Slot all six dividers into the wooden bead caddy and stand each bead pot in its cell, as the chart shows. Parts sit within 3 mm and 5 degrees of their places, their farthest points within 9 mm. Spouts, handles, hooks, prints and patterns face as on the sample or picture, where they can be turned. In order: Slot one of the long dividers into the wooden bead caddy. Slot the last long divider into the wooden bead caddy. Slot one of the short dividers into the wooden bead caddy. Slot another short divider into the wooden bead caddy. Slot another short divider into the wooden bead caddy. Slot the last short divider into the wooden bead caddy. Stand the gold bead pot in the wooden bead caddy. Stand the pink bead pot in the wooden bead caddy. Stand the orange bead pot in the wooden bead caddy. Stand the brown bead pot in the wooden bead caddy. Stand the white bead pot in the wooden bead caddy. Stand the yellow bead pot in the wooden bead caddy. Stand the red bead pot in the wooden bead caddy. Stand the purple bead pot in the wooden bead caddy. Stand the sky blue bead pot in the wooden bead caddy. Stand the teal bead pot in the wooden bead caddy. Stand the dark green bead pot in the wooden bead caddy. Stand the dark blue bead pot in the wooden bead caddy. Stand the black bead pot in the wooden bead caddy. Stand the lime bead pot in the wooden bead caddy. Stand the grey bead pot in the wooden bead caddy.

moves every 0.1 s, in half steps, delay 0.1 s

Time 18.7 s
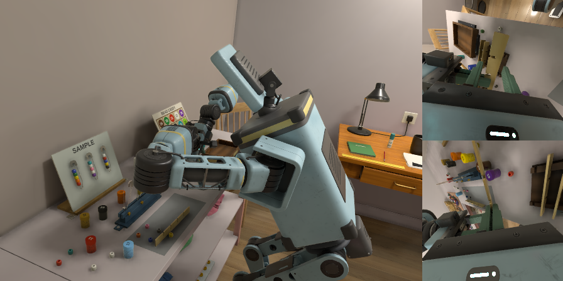C522 R493640543473571435528570566003e553573635 L501639540526571566474571434042e471598429

L490474475
L486466468
L488466468
L490474477
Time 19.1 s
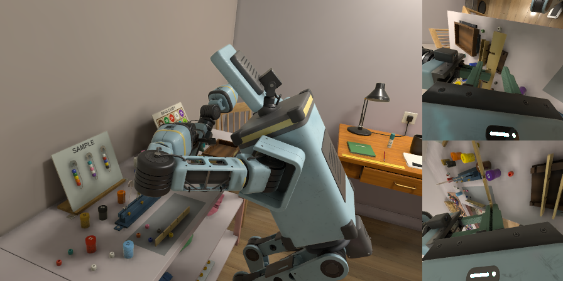C522 R493640543473571435528570566003e553573635 L499635537526571566474571434042e473597423

L494486487
Le505490491
hold
hold
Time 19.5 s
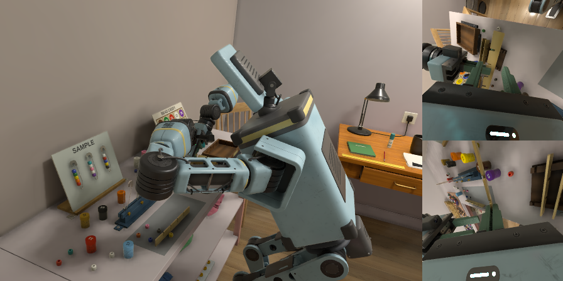C522 R493640543473571435528570566003e553573635 L497631532526571566473571434042e475595419

hold
L493498485498498500500
L486496464494494503500
L475494437489488504500
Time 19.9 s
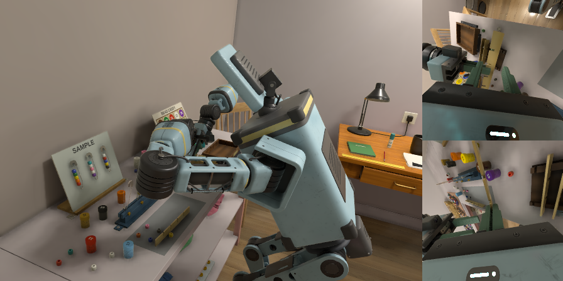C522 R493640543473571435528570566003e553573635 L497630531526571565474570434042e476595418

L467494414481484505500
L458494398475478508500
L456492386469474507500e553488434
L453492380465472506500e553486442
